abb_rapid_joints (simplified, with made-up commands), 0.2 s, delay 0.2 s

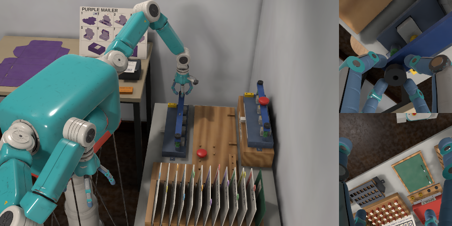R joints 68 63 -26 136 -65 115 -128, 282 -248 401, 0 0 -100, 79 62 0, 126, tips 0 -73 123, 72 0 123, 0 72 123, -72 0 123. L joints 45 114 -106 97 119 -33 91, 160 680 114, -1 0 -100, 46 -89 -1, 35, tips 0 24 123, 24 0 123, 0 -24 123, -24 0 123. Torso joints 554. Base. Camera 896 -935 1388, -35 70 -62, 89 45 1
T_ROB_R: MoveAbsJ [67.7,63.4,-26.4,135.7,-64.6,115.5,-127.5], v10, fine, tool0;
T_ROB_R: g_MoveTo 126.1;
T_ROB_R: Set_thumb [0.0,-72.5,123.2];
T_ROB_R: Set_index [72.4,0.0,123.3];
T_ROB_R: Set_middle [0.0,72.4,123.3];
T_ROB_R: Set_ring [-72.4,0.0,123.3];
T_ROB_L: MoveAbsJ [45.2,114.2,-106.3,97.3,119.2,-33.1,91.0], v10, fine, tool0;
T_ROB_L: g_MoveTo 34.7;
T_ROB_L: Set_thumb [0.0,24.3,123.0];
T_ROB_L: Set_index [23.7,0.0,123.3];
T_ROB_L: Set_middle [0.0,-23.8,123.0];
T_ROB_L: Set_ring [-24.2,0.0,123.2];
Set_torso [554.4];
Set_base [0.0,0.0,0.0];

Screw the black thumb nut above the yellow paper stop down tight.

T_ROB_R: MoveAbsJ [67.9,63.4,-26.4,135.6,-64.5,115.5,-127.5], v10, fine, tool0;
T_ROB_L: MoveAbsJ [52.9,114.5,-113.4,97.0,118.2,-33.7,142.8], v200, fine, tool0;
T_ROB_L: g_MoveTo 26.7;
T_ROB_L: Set_thumb [0.0,19.8,123.0];
T_ROB_L: Set_index [18.7,0.0,123.3];
T_ROB_L: Set_middle [0.0,-19.3,123.0];
T_ROB_L: Set_ring [-19.7,0.0,123.2];
Set_torso [553.6];
